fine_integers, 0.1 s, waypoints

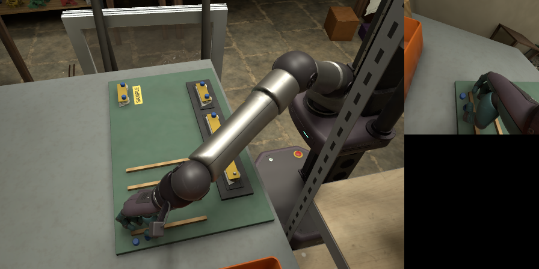R 725 338 38, 10 17 -98, 86 -52 0, 13, tips 17 27 106, 17 66 108, 7 44 74, -10 40 66, -22 39 60. Base. Camera 655 669 737, -15 -65 -75, -97 23 1
72503,33806,3807,-26391,-14903,-2582,1281,1741,2723,10631,1727,6623,10805,653,4386,7385,-1007,3993,6569,-2153,3881,5972,0,0,0

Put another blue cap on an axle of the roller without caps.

73314,34984,2613,-26327,-14949,-2711,1349,1734,2731,10611,1695,6601,10801,652,4393,7403,-999,3996,6522,-2126,3885,5982,36,-76,-2
